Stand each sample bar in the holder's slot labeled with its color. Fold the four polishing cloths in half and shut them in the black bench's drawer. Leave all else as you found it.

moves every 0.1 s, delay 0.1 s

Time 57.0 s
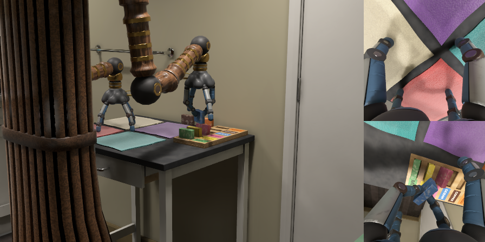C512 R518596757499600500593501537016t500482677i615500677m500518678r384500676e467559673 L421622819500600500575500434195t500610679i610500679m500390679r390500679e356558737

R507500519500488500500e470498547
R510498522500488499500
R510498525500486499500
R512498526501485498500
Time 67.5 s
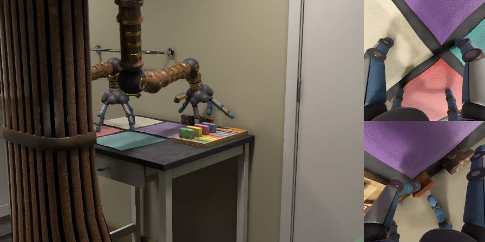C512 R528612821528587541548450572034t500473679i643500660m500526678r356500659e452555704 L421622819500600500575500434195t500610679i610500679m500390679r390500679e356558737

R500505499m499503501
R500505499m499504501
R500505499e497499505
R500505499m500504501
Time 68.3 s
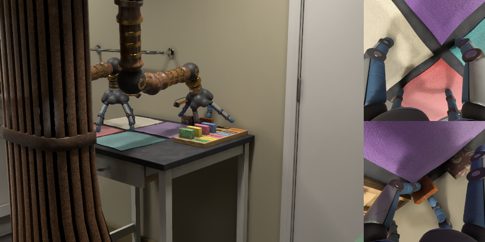C512 R528617821528587542548450572034t500473679i643500660m500526678r356500659e452555704 L421622819500600500575500434195t500610679i610500679m500390679r390500679e356558737

R501505499
R500505500
Rm499507502
hold
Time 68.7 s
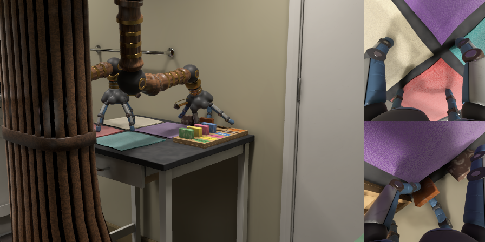C512 R528619821528586542548450572034t500473679i643500660m500526678r356500659e452555704 L421622819500600500575500434195t500610679i610500679m500390679r390500679e356558737

Rm500507503
hold
R501499499i503500497m500503502
R500499498
R499499497t500501500m500499500r498500498
R498498496t500505498i502500498m500493497r500500499
R498498496t500508496i499500501m500487494r503500502
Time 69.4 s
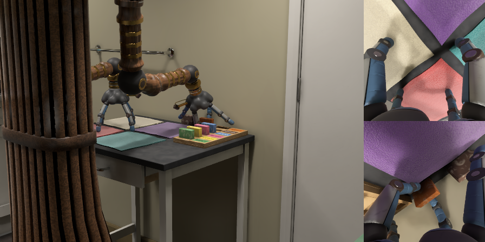C512 R528619821528587542548450572035t500473679i642500661m500528679r356500660e452555704 L421622819500600500575500434195t500610679i610500679m500390679r390500679e356558737

R498498496t500512494i496500503m500481490r505500504
R497498496i493500506m500487493r506500505
R498498496t500511495i492500506m500486492r505500503
Ri492500506r504500502
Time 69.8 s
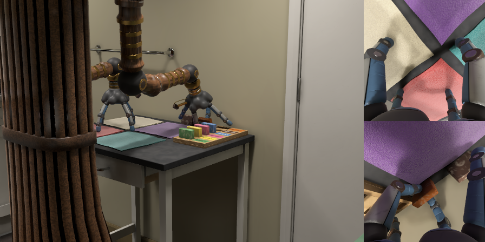C512 R527618820528587541548450572018t500479676i637500665m500517674r366500667e452555702 L421622819500600500575500434195t500610679i610500679m500390679r390500679e356558737

Rt500511494i493500505m500486492r502500502
R499499499t500512494i496500503r499500499
Ri499500501m500487493
Rr501500501
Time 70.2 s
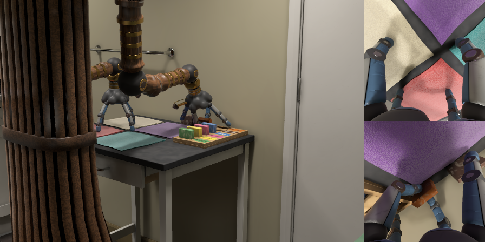C512 R527618819528587541548450572017t500479677i629500671m500516674r372500672e453556701 L421622819500600500575500434195t500610679i610500679m500390679r390500679e356558737

Rt500512493m499486493r505500503
Rr504500502
Rt500513493r501500500
Rr502500501
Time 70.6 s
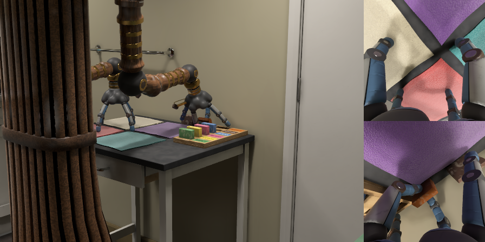C512 R527618819528587541548450572017t500479677i629500671m500516675r375500673e453556701 L421622819500600500575500434195t500610679i610500679m500390679r390500679e356558737

Rm500485492r504500502
R500499499
hold
R500495498t500514492r503500501
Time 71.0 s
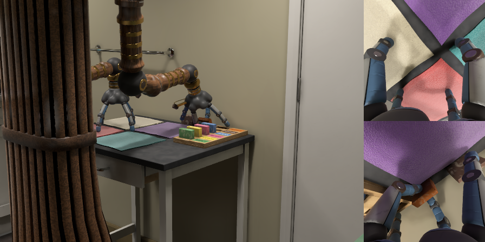C512 R527618819528587541548450572017t500479677i629500671m500516675r379500675e453556701 L421622819500600500575500434195t500610679i610500679m500390679r390500679e356558737

R499489498499501501500
R498482497498501502500r503500501
R498476496497501502500r504500501
R502477493496501503500
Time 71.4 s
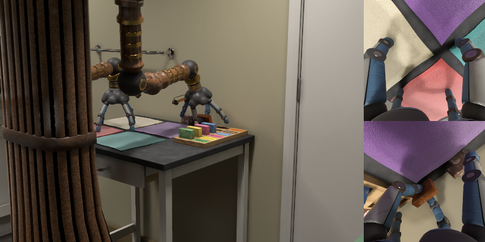C512 R526613818527588539550453573017t500479677i629500671m500516675r382500676e452555702 L421622819500600500575500434195t500610679i610500679m500390679r390500679e356558737

R507481490495502503500
R514488485495502504500
R520494481495502504500e500494517
R523497478494502504500
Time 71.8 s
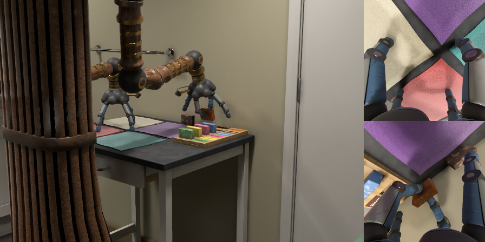C512 R530606813523592533554460574017t500479677i629500671m500516675r385500677e452554707 L421622819500600500575500434195t500610679i610500679m500390679r390500679e356558737

R522497479494502504500
R522497479495503503500
R521497480495503503500
R518502483496502503500
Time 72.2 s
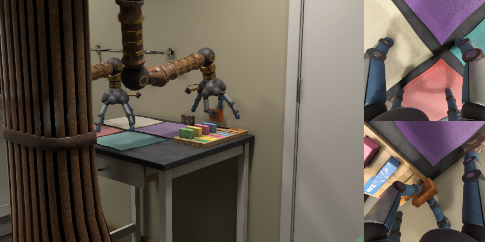C512 R540606804518595524558470575017t500479677i629500671m500516675r385500677e454552713 L421622819500600500575500434195t500610679i610500679m500390679r390500679e356558737

R513507489497501502500
R507511494
R502511498
R500507499
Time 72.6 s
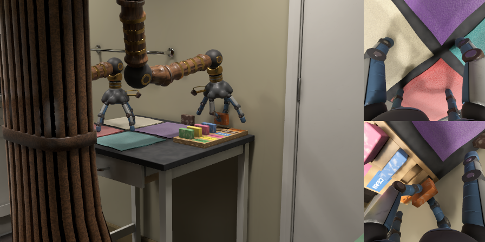C512 R545609800516597520560474576017t500479677i629500671m500516675r385500677e456550716 L421622819500600500575500434195t500610679i610500679m500390679r390500679e356558737

R499502499
hold
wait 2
R500500500
R501500500
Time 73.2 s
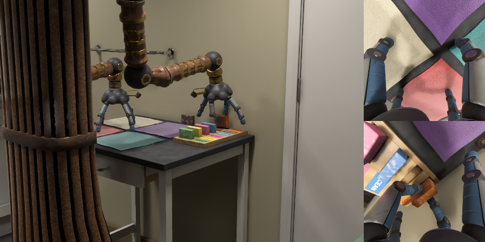C512 R545611800516597520560474575017t500479677i629500671m500516675r385500677e457551716 L421622819500600500575500434195t500610679i610500679m500390679r390500679e356558737

R501501501
R501502501
R500503500
R500503499
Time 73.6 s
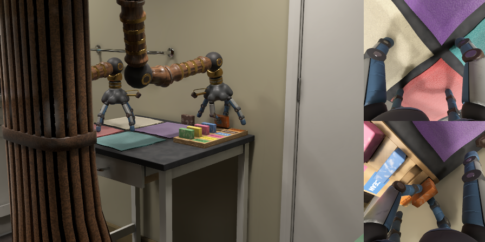C512 R546612801516597520560474575017t500479677i629500671m500516675r385500677e457550717 L421622819500600500575500434195t500610679i610500679m500390679r390500679e356558737

R500504499
R500504499
R500503499
R500503499
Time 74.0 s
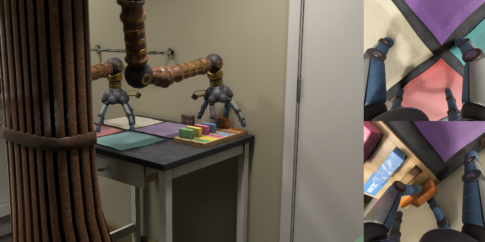C512 R546614801516597520560474575017t500480677i629500671m500516675r385500677e457550716 L421622819500600500575500434195t500610679i610500679m500390679r390500679e356558737

R500503499
R499503499
R499502499
R499501499
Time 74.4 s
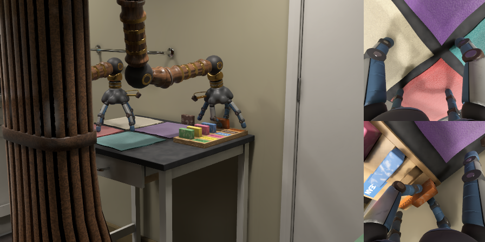C512 R546615801516597520560474575017t500480677i629500671m500516675r385500677e457550716 L421622819500600500575500434195t500610679i610500679m500390679r390500679e356558737

hold
R499500499
hold
hold
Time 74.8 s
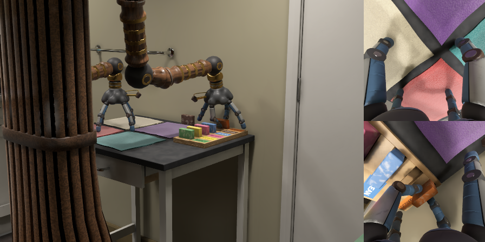C512 R546616801516596520560474575017t500480677i629500671m500516675r385500677e457550716 L421622819500600500575500434195t500610679i610500679m500390679r390500679e356558737

R499499498501500499500t500512493m501487493
R499499497502500498500t500505497m500495497
R499499497502500498500t500499500m500501500
Rt500499500
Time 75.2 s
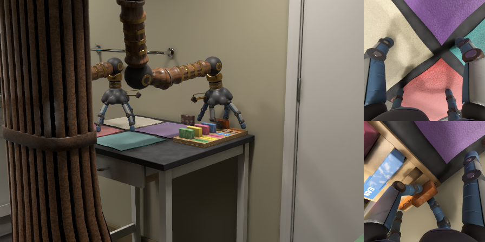C512 R546616801518596522560472575017t500479677i629500671m500517675r385500677e457551714 L421622819500600500575500434195t500610679i610500679m500390679r390500679e356558737

Rt500498500m500501500
Rt500498500m500501500
R500498499i502500499m500502500r496500498
R500492499m500502500e497498505
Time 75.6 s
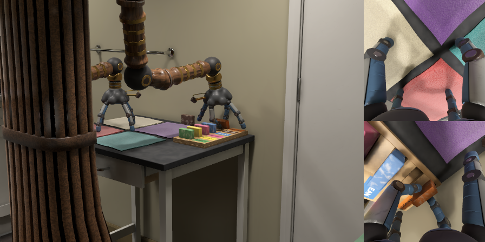C512 R546616801519596523560471575022t500477677i629500671m500519676r385500677e457552713 L421622819500600500575500434195t500610679i610500679m500390679r390500679e356558737

R499485499501500500500
R499477499502500499500
R498471499
R492472504502500498500t500499500i506500495m500502501r490500495
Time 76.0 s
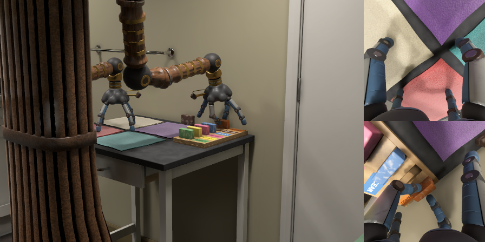C512 R546610801519595524559469574025t500476677i630500671m500520676r382500675e456552713 L421622819500600500575500434195t500610679i610500679m500390679r390500679e356558737

R485478512503501498500t500497501i510500493m500505502r486500492
R477488520503501497500t500497501m500506502r481500488
R471496526504501497500m500505502r484500489e488500499
R468501528504501497500t500498501i511500491r488500491e487500499
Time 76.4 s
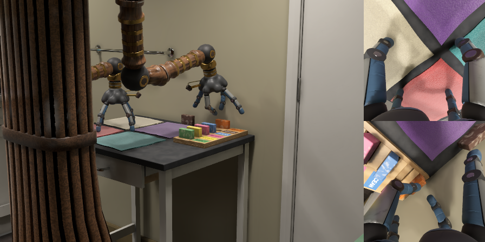C512 R540601806523594527559465573031t500474678i635500667m500524677r368500667e453552712 L421622819500600500575500434195t500610679i610500679m500390679r390500679e356558737

R466501529504500497500r493500495e488499500
R467501528504500497500i508500493r496500497
R467500528504501497500i503500497
R468500528504501496500r499500499
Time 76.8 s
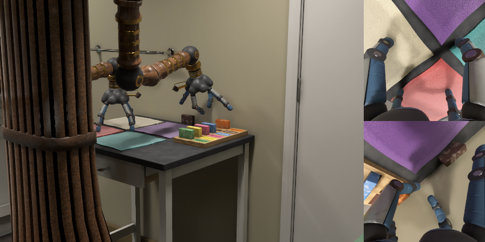C512 R526601819527591532558458570035t500472679i645500659m500527678r355500658e448552711 L421622819500600500575500434195t500610679i610500679m500390679r390500679e356558737

R468500528505500496500i502500498m500501500
R467500528505500497500
R469502526504500497500e486495509
R477507521503500498500
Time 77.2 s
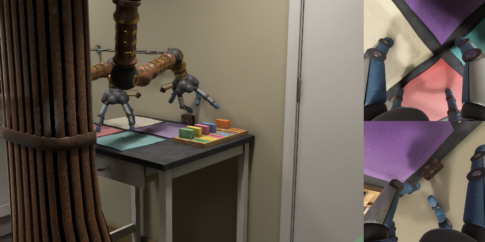C512 R512602832533587537556450566036t500472679i643500660m500527679r354500657e444551712 L421622819500600500575500434195t500610679i610500679m500390679r390500679e356558737

R486513514502500499500
R495515506
R500513501501500500500
R502508499
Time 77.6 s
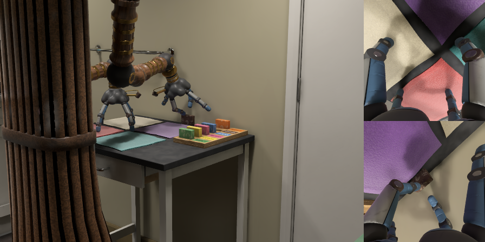C512 R505607840535585539555447565036t500472679i644500659m500528679r354500657e441550715 L420622819500600500575500434195t500610679i610500679m500390679r390500679e356558737

hold
hold
hold
Rt500502500i502500498m500499500
R500501499t500504498i501500499m500496498r501500501
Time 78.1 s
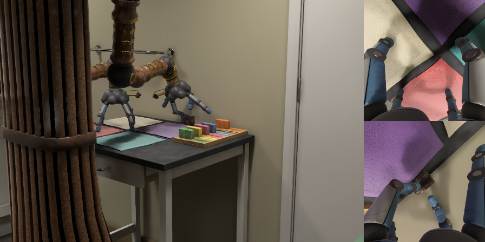C512 R505609840535585540555447564036t500472679i644500659m500528679r354500657e441550715 L421622819500600500575500434195t500610679i610500679m500390679r390500679e356558737

R500502500501500499500t500501500i502500498m500499501r500500501
R501503500t500503499i502500498m500496499r501500501
R501504500502500499500t500506497i499500501m500492496r506500505
R501504501t500499500i504500496m500501500r500500499
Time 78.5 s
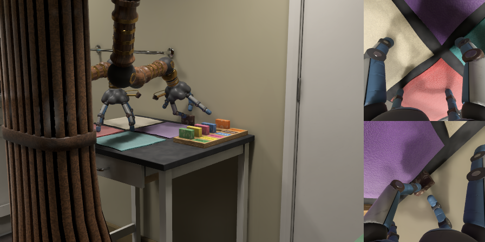C512 R505610840536584541555446564029t500476678i643500661m500524678r356500659e441550715 L421622819500600500575500434195t500610679i610500679m500390679r390500679e356558737

R500504501501499499500i504500496r495500496
R501504501501499499500t500496502m500505503r493500494
R501505500502500499500i505500496r497500497
R501505500r496500497
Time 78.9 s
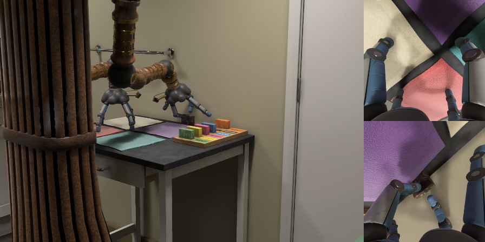C512 R506612842536583543554444563031t500474678i642500661m500525678r357500660e442550715 L421622819500600500575500434195t500610679i610500679m500390679r390500679e356558737

R501505500i503500497
R501505500
R500505499m500503501
R501506499500500499500
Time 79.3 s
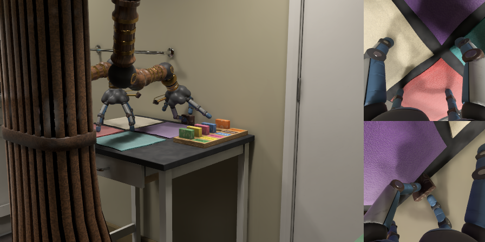C512 R506615842537582543553443562031t500474679i646500657m500524678r355500659e442550714 L421622819500600500575500434195t500610679i610500679m500390679r390500679e356558737

R501506499
R501506499m500504501
R501505499
R500504499
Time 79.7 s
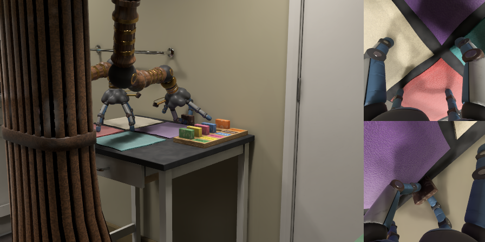C512 R506617842538582544553442562031t500474679i646500657m500524678r355500658e442550714 L421622819500600500575500434195t500610679i610500679m500390679r390500679e356558737

R500504499m500505502
hold
Rm501504502
hold
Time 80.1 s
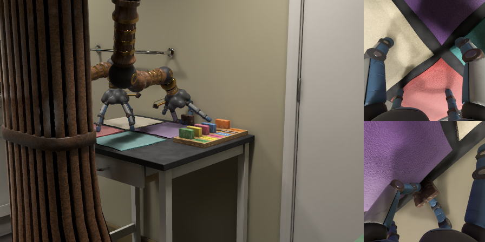C512 R506619842538582544553442562032t500474679i646500657m500526679r355500658e442550714 L421622819500600500575500434195t500610679i610500679m500390679r390500679e356558737

R501499500500500501500
hold
hold
R500499499499500501500
R500498498t500501500m500502501r499500499
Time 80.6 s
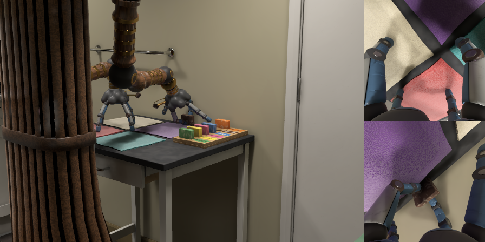C512 R506619842538582544553442562032t500474679i646500657m500526679r355500658e442550714 L421622819500600500575500434195t500610679i610500679m500390679r390500679e356558737

R499497497498500502500t500503499i498500502m500496498r500500499
R498496496t500501500i500500501m500498499r499500499
R497496495498500502500t500502499i499500501m500495498r499500499
R497497494497500502500t500504498i497500503m500492496r500500499
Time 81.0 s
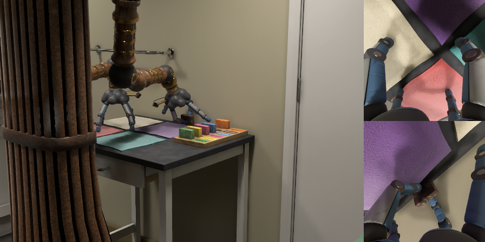C512 R505618841536583542554444563029t500476678i646500658m500524678r357500661e442550714 L421622819500600500575500434195t500610679i610500679m500390679r390500679e356558737

R497496495498500502500t500509496i494500505m500485493r504500503
R497497496498500502500t500509495i491500507m500486492r507500505
R497498496498500502500t500511494i492500506m500485492r505500504
R497498495498500501500i492500506r503500502
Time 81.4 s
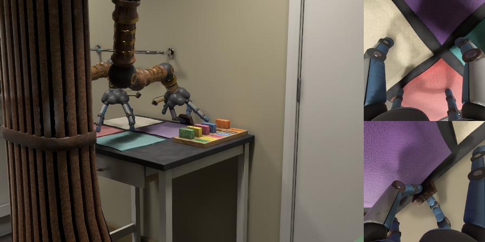C512 R504617839533586539556448565018t500479677i639500664m500517675r365500667e442550714 L421622819500600500575500434195t500610679i610500679m500390679r390500679e356558737

R498498496498500501500t500511494i492500505r501500501
R498498497t500512494i492500505r502500501
Ri492500505r503500502
R500499498500500501500i492500504m500486492r503500502
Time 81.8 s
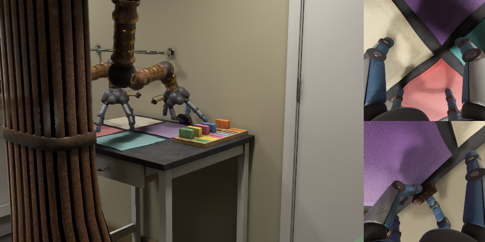C512 R502617838532587537556451567017t500480676i629500671m500516675r369500670e442550715 L421622819500600500575500434195t500610679i610500679m500390679r390500679e356558737

R500499498i494500503r504500502
Rt500512493i495500502m500485492r502500501
Ri495500502r502500501
Ri495500502r504500502
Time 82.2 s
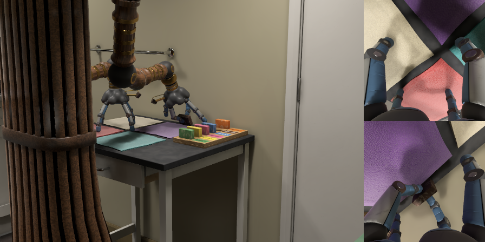C512 R502617838531588537557452567017t500480677i621500675m500516675r374500673e442550715 L421622819500600500575500434195t500610679i610500679m500390679r390500679e356558737

hold
hold
R499494497499500501500t500513493r503500502
R498488495498500502500e495497505
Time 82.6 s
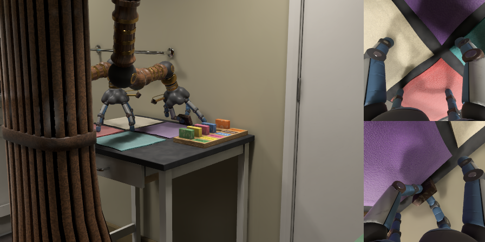C512 R502617838531588537557452567017t500480677i616500677m500516675r378500674e442550715 L421622819500600500575500434195t500610679i610500679m500390679r390500679e356558737

R497481493496500503500
R496477491495500504500r500500499
R500474487494500505500
R505475482492500506500r500500499
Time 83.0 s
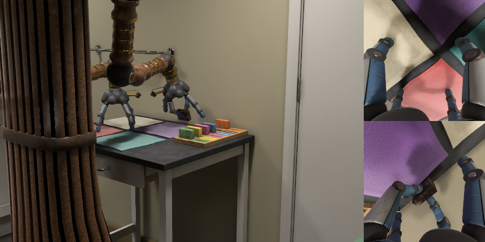C512 R501609835526591532559459569017t500480677i616500677m500516675r380500676e440549717 L421622819500600500575500434195t500610679i610500679m500390679r390500679e356558737

R513479477491501507500r504500502
R519484472491501508500
R523487469490501509500
R525488469490501508500e508491520
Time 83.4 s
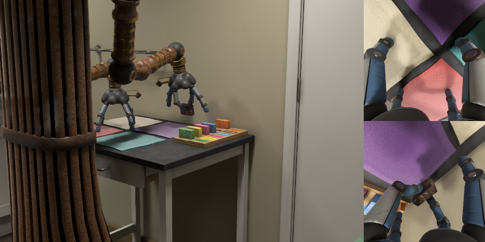C512 R506601824517597520563474573017t500480677i616500677m500517675r383500677e441547721 L421622819500600500575500434195t500610679i610500679m500390679r390500679e356558737

R524488470490501508500
R523489470491501507500
R526492471494501505500
R528496472496501503500
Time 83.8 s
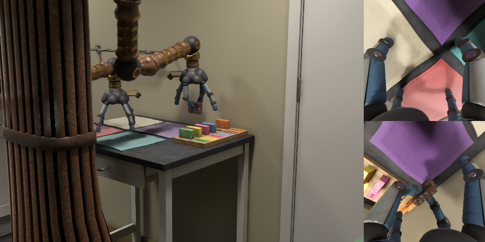C512 R516596811506600507566491575017t500480677i616500677m500517676r384500677e446545727 L421622819500600500575500434195t500610679i610500679m500390679r390500679e356558737

R530500472
R530501472
R529501473e510502497
R528502475
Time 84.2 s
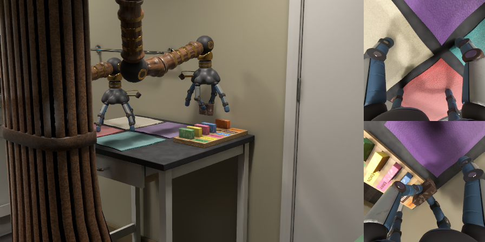C512 R529596800504600505567494574017t500480677i616500677m500517676r384500677e452546726 L421622819500600500575500434195t500610679i610500679m500390679r390500679e356558737

R522509480
R515517485
R507522493
R502522497
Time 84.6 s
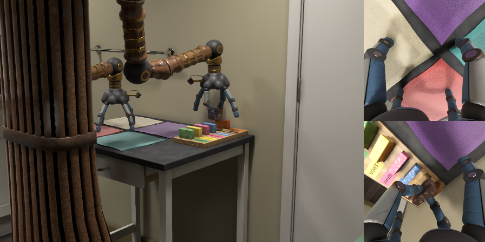C512 R538602792504600504567494574017t500480677i616500677m500517676r384500677e455547723 L421622819500600500575500434195t500610679i610500679m500390679r390500679e356558737

R499519499
R499513499
R499506499
hold
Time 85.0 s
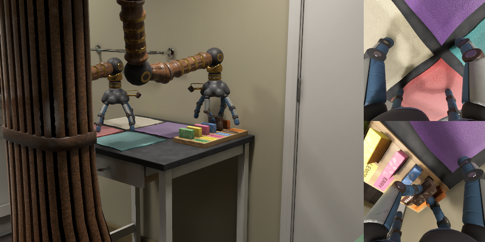C512 R538610792504600504567494574017t500480677i616500677m500517676r384500677e456548721 L421622819500600500575500434195t500610679i610500679m500390679r390500679e356558737

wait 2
R500500499
R500501499
R499502499
R499504499
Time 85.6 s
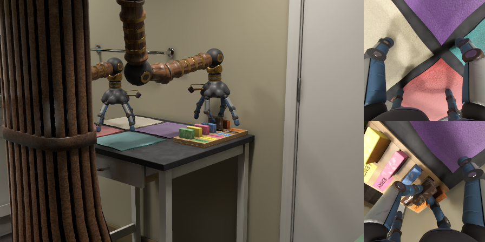C512 R538610792504600504567494574017t500480677i616500677m500517676r384500677e456548721 L421622819500600500575500434195t500610679i610500679m500390679r390500679e356558737

R499505499
R500504498
R500504499
R500504499
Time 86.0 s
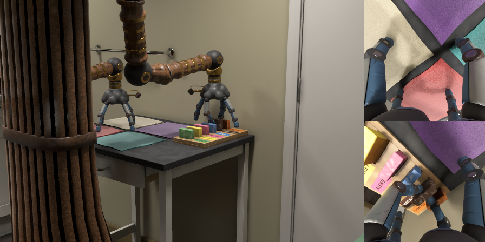C512 R538612792504600504567494574017t500480677i616500677m500517676r384500677e456549720 L421622819500600500575500434195t500610679i610500679m500390679r390500679e356558737

R499504499
R499504498
R499504498
hold
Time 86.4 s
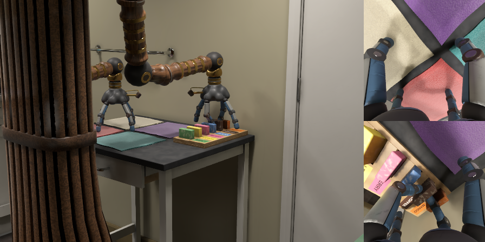C512 R538614792504600505567494574016t500480677i616500677m500516675r384500677e456549720 L421622819500600500575500434195t500610679i610500679m500390679r390500679e356558737

R500504498
hold
R500499499500500500500
hold
